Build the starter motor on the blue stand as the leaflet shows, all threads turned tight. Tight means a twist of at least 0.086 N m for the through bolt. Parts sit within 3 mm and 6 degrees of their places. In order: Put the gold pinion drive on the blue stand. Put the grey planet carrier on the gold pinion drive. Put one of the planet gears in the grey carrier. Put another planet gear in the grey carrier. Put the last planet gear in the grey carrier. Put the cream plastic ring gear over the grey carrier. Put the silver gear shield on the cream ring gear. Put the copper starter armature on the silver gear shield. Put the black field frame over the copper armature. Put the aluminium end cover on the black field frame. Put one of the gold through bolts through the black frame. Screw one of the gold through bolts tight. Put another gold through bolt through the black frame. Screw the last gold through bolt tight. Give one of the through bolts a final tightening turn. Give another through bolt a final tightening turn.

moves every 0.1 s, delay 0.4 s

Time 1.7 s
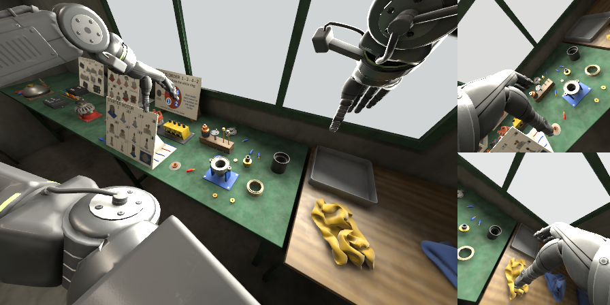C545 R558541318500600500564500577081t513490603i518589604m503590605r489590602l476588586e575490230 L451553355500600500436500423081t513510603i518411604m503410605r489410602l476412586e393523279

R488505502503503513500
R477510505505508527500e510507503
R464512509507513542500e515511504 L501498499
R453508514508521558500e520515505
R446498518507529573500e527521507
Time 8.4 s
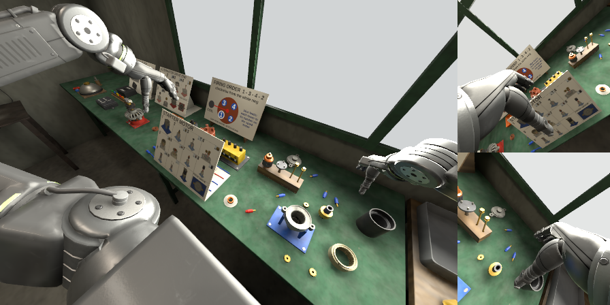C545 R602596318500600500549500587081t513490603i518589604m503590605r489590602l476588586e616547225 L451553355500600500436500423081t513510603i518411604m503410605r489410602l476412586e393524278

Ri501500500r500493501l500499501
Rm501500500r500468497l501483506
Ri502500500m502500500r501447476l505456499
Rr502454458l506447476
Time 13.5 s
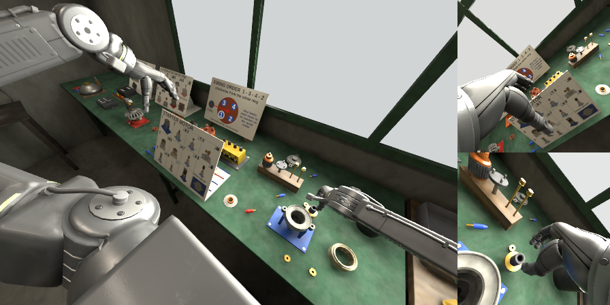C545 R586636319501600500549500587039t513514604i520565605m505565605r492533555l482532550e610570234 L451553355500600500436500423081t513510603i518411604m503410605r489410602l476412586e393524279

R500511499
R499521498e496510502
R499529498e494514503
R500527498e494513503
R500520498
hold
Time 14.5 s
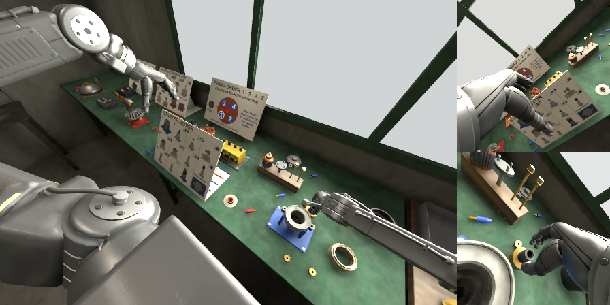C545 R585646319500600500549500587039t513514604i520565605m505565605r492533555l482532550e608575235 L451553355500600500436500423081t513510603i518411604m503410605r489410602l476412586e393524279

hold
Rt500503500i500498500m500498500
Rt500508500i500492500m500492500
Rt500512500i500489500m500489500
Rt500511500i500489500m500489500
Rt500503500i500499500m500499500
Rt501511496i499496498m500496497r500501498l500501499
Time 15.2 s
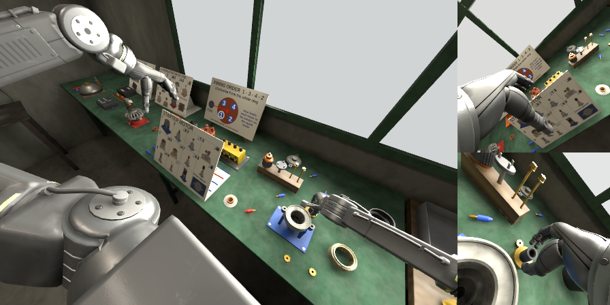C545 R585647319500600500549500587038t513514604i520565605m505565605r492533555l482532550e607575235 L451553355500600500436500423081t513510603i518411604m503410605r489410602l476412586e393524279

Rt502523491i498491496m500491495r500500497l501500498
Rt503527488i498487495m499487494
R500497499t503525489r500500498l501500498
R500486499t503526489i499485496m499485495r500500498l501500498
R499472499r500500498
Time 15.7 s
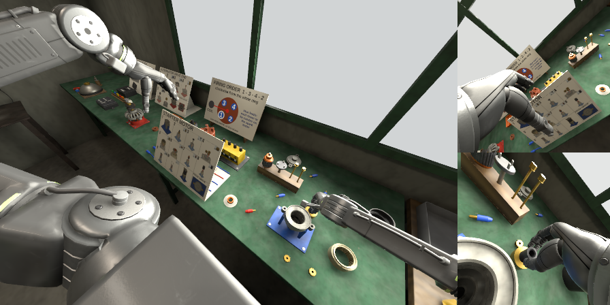C545 R585647319500600500549500587020t513524604i520556605m505557605r492533555l482533550e608575235 L451553355500600500436500423081t513510603i518411604m503410605r489410602l476412586e393524279

R498453498500499500500t502522491i498487496m501487495r500500498l500500498
R496439497500498500500t502520492i498490497m501489495r500500498l500500498e511468495
R495430495500497500500t502523490i498489496m500487494r500500498e511461495
R491428494500496501500t502526488i498487495m500486493r500501498l500501498e509459496
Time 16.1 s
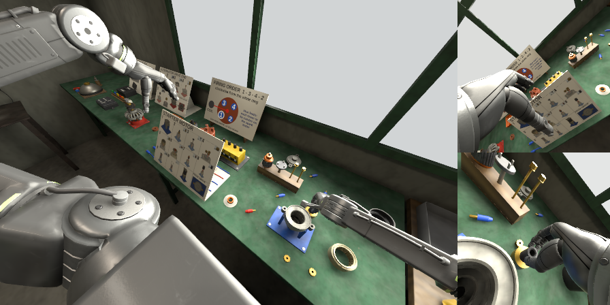C545 R585646318500600500549500587017t513526603i520555605m504556604r492533552l483533547e608575235 L451553355500600500436500423081t513510603i518411604m503410605r489410602l476412586e393524278

R482434489500496501500e506464497
R470446483500496500500e504469498
R457470476500496500500r500501499l500501499e499473506
R451493472e493471514
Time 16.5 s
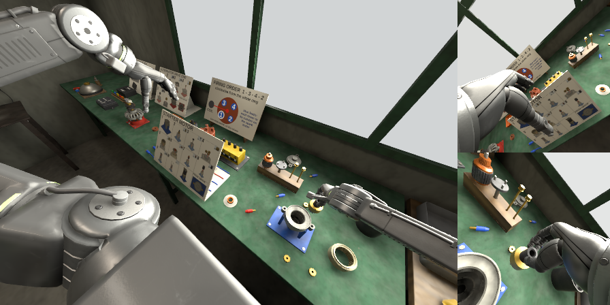C545 R584630318500600500547500588017t513526604i521554605m505556605r492533550l482533545e611566233 L451553355500600500436500423081t513510603i518411604m503410605r489410602l476412586e392524278

R454509473499497500500e490475518
R464514478e490482517
R478511486t503526489r499501499l500501500e492488513
R489506492
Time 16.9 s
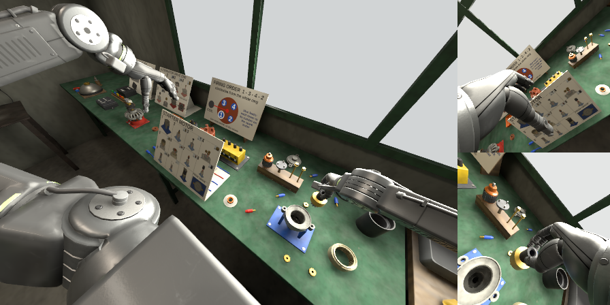C545 R576612314500600501544499590016t513526604i521554605m505556605r492534548l482534543e612556233 L451553355500600500436500423081t513510603i518411604m503410605r489410602l476412586e392524279

hold
hold
hold
hold
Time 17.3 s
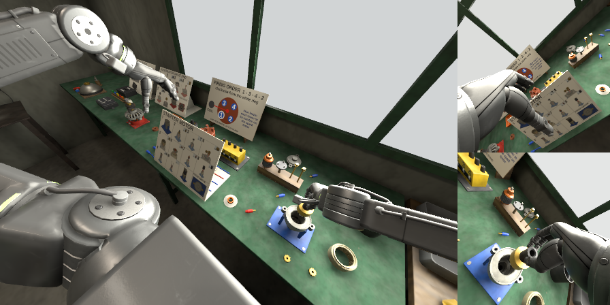C545 R564616307500600500541500591016t513526604i521554605m505556605r492535547l482535543e610549238 L451553355500600500436500423081t513510603i518411604m503410605r489410602l476412586e393524279

hold
hold
hold
R500507498501500500500
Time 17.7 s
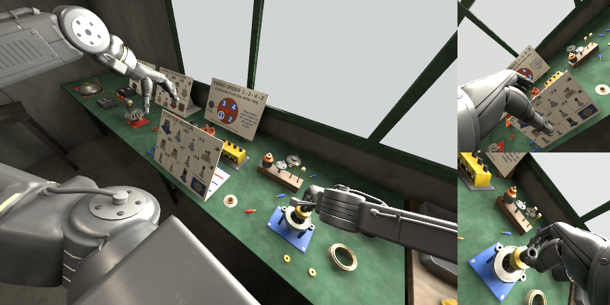C545 R563617306500600500541500591016t513526604i521554605m505556605r491536547l482535543e609549239 L451553355500600500436500423081t513510603i518411604m503410605r489410602l476412586e392524278

R499515498
R499522497502500499500
R498523497
R499520497
R499516498
R500514499
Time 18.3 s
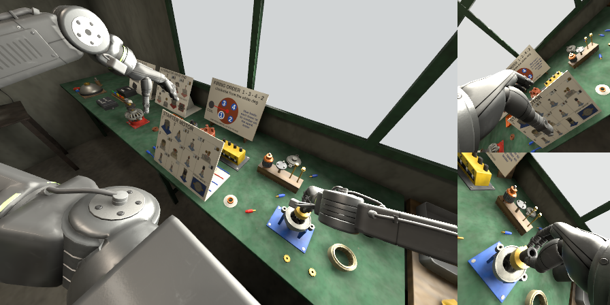C545 R563619306500600500541500591016t513526604i521554605m505556605r491536547l482535543e609551239 L451553355500600500436500423081t513510603i518411604m503410605r489410602l476412586e393524278

R500515498e497510503
R500520498e497513503
R500524498t504526489r500501500e497514503
R500524499e497514503
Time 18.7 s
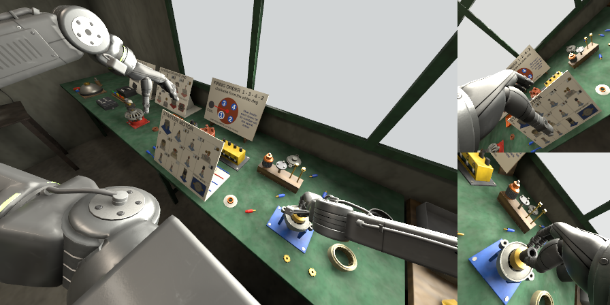C545 R562626306501600501541498591016t513526604i521554605m505556605r491536547l482535543e609556239 L451553355500600500436500423081t513510603i518411604m503410605r489410602l476412586e393524278

R500518499
R500511499
hold
hold
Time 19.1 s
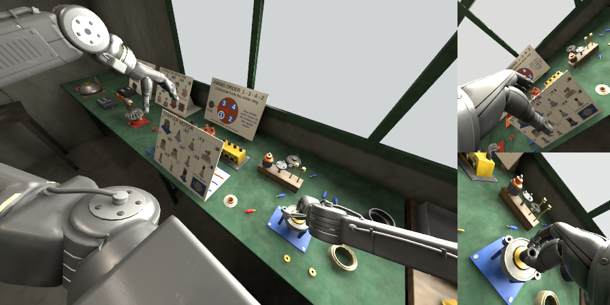C545 R562632306501600501541498591016t513526604i521554605m505556605r491536547l482535543e608559240 L451553355500600500436500423081t513510603i518411604m503410605r489410602l476412586e393524279

hold
hold
hold
hold
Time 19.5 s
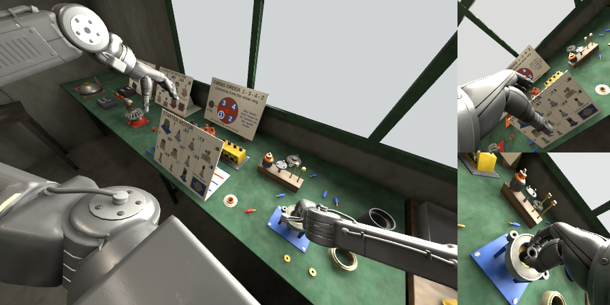C545 R562637306501600501541498591016t514526604i521554605m505555605r491536547l482535543e607562241 L451553355500600500436500423081t513510603i518411604m503410605r489410602l476412586e393524278

R500500498t501514495i498494498m500493497
Rt499500500i500499500m500499500
Rt500499500i500501500m500501500
R500500499t500498500i500501500m500501500
Rt500499500i500502500m500502500
Rt500498500i500502500m500502500
Rt500494500i500505500m500505500r500498502l500498502
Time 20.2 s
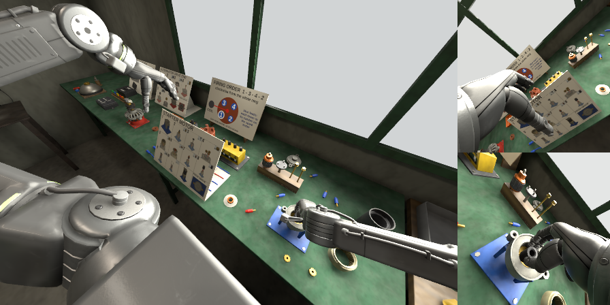C545 R562637306501600502541498591019t513524604i521555605m505556605r491536547l482535543e607562241 L451553355500600500436500423081t513510603i518411604m503410605r489410602l476412586e393524279

Rt500495500i499505500r500499502l500499502
Ri499503500m500502500r500498506l501498505
Rt499497501m500499500r500500504l501499503
R500496498t499496501r500500502l500500501
R500490498r500500502l500499502
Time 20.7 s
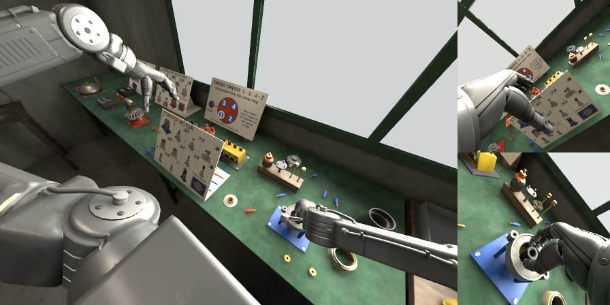C545 R562637306501600502541498591027t513521604i521559605m505561605r491535548l481534544e607562241 L451553355500600500436500423081t513510603i518411604m503410605r489410602l476412586e393524279

R500482498t499496501
R500475499
R500477499t500501500r500500502l501500501
R500485499l501500501
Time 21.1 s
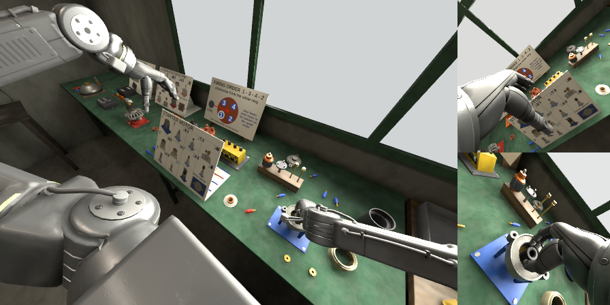C545 R562636306501600502541498591029t513519604i520561605m505561605r491535552l482533547e607562241 L451553355500600500436500423081t513510603i518411604m503410605r489410602l476412586e393524279

hold
hold
R501499498
hold
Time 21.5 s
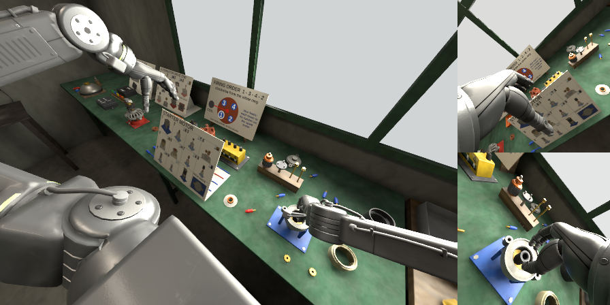C545 R562630306501600502541498591032t512516605i520561605m505561605r491534554l482532549e608559240 L451553355500600500436500423081t513510603i518411604m503410605r489410602l476412586e393524279

hold
Lr500501500
Li501500500m501500500r500517501l501507503
Li502500500r501544490l503531505
Lm502500500r502553464l506551489
Lr502538456l505546465
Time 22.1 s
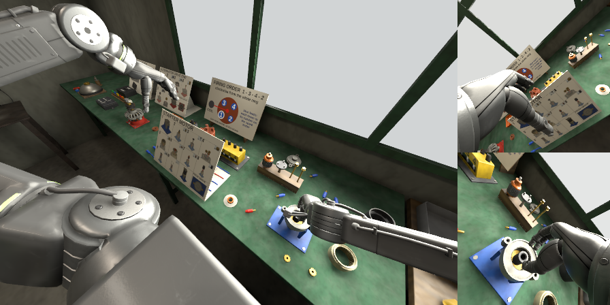C545 R562629306501600502541498591031t513517605i520561605m505561605r491534555l482532550e608558240 L451553355500600500436500423081t513510603i518411604m503410605r489410602l476412586e393524279

Ll504524460
Ll501504475
Ll500499491
Lr500499496
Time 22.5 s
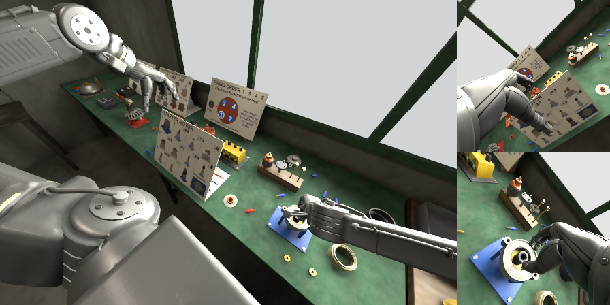C545 R562629306501600502541498591031t513517605i520561605m505561605r491534555l482532550e608558240 L451553355500600500436500423081t513510603i519411604m504410605r490453592l478443590e393524279

Le498507504
Le496515508
R501499498e500496500 L502500498t500497501i500505501m500503500e495520512
R510495491e506492491 L511506500t500492501i500508501m500508500e497516515
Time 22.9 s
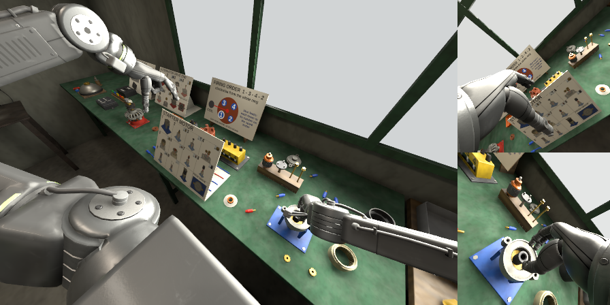C545 R562629306501600502541498591031t513517605i520561605m505561605r491534555l482532550e608558240 L451553355500600500436500423081t513511603i520411604m505410605r492467559l482467552e393524279

R521490482e514487477 L524514501500501500500t500489501m500511500
R535483471500501500500e522485460 L540525503500502500500t500494500i500505500m500505500
R545479462500502500500e526482444 L553533504t500496500i500503500m500504500
R552477457e525478434 L560537505500503500500t500491501i500506501m500505500r500500499l500500499
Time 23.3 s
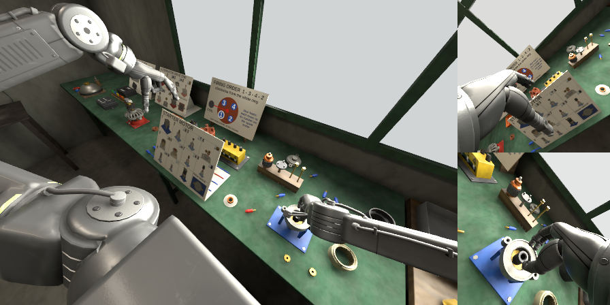C545 R562629306501600502541498591031t513517605i520561605m505561605r491534555l482532550e608558240 L451553355500600500436500423081t513510603i520412605m505411605r492466556l482467550e392527280

R554476454500502500500 L563539506t500499500i500501500m500502500r500501500
R554475454499502501500 L563540506501503499500r500500501
R554475454499503501500 L563541506501503499500r500500501
R555475454e501488420 L563541506501503499500l500500501
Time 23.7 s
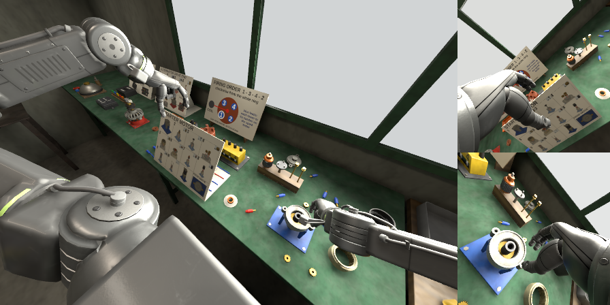C545 R572624299501600502542498591031t513517605i520561605m505561605r491534555l482532550e614553229 L461559356500600499435499424068t513501604i520421605m505420605r492466555l482467550e393530288

R555475454499503500500 L564541507501503499500
R555475454 L564541507
R555475453499502500500 L564541507501502499500e557576547
R555475453499502500500 L564540507e557556537
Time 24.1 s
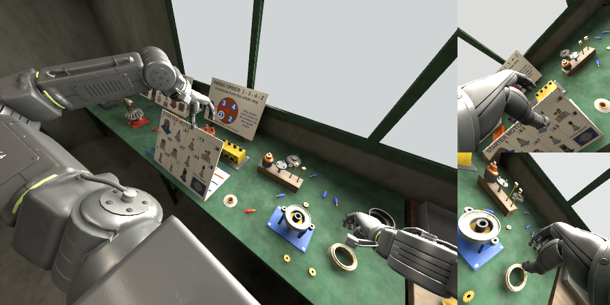C545 R589617285501600502544498590031t513517605i520561605m505561605r491534555l482532550e620547204 L481573359499600499433499426065t513499605i520422605m505422605r492467556l482467550e399535306

R555475453499503500500 L564540506501503500500e558535531
R554475454 L565540506501503500500e555524526
R552476456499502500500 L564541506501503500500e556524521
R545479462499502501500 L564541507501503500500e557526516
